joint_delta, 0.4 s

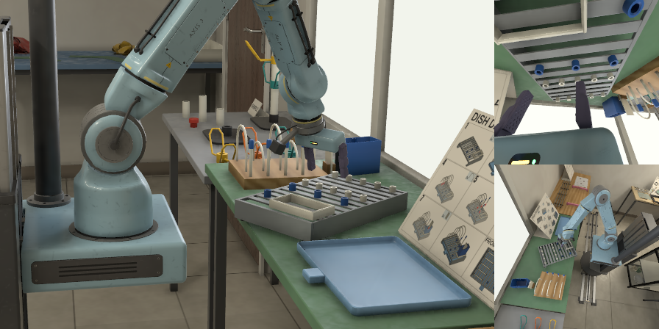R joints 1 30 23 123 -21 16 -9, 501 161 96, 22 20 -95, -63 78 2, 72. Torso joints 480. Base. Camera -37 -1495 538, 22 94 -25, 97 -22 2

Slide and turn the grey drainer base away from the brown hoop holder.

R305467277527567472756500
